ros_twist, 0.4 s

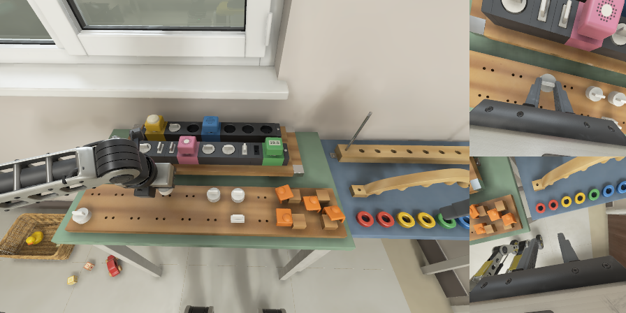R 267 -392 207, 17 0 -98, 0 -100 0, 40. L 383 199 81, 34 0 -94, 2 -100 0, 25. Base. Head 2 52. Camera 115 2 541, 62 2 -78, 3 -100 0

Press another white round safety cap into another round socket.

right_twist: {linear: {x: 0.000, y: 0.000, z: 0.000}, angular: {x: 0.00, y: 0.00, z: 0.00}}
right_gripper: {position: 0.040}
left_twist: {linear: {x: 0.112, y: -0.163, z: 0.091}, angular: {x: 0.02, y: 0.00, z: -0.02}}
left_gripper: {position: 0.000}
cmd_vel: {linear: {x: 0.000, y: 0.000}, angular: {z: 0.000}}
head: {pan: 0.00, tilt: 0.00}
